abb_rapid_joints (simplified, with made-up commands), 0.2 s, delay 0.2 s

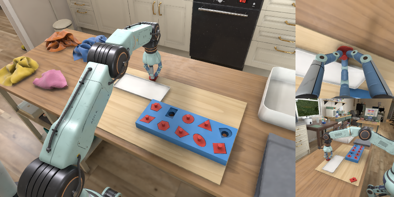R joints -9 51 47 -2 71 107, 644 98 834, 1 0 -100, -13 -99 0, 11, tips 0 -15 147, 11 6 148, -11 6 148. Torso joints 172. Base. Camera -78 -353 1526, 57 40 -71, 50 -86 -8
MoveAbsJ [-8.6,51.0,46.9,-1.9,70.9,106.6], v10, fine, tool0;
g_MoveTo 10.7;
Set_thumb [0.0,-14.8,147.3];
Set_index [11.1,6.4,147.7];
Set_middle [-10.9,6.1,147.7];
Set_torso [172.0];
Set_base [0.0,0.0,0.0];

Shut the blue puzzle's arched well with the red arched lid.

MoveAbsJ [-6.3,45.5,53.1,-1.3,70.4,98.7], v200, fine, tool0;
g_MoveTo 0.0;
Set_thumb [0.0,-10.6,144.5];
Set_index [4.0,2.3,143.8];
Set_middle [-3.7,2.0,143.8];
Set_base [-0.1,-0.1,0.0];
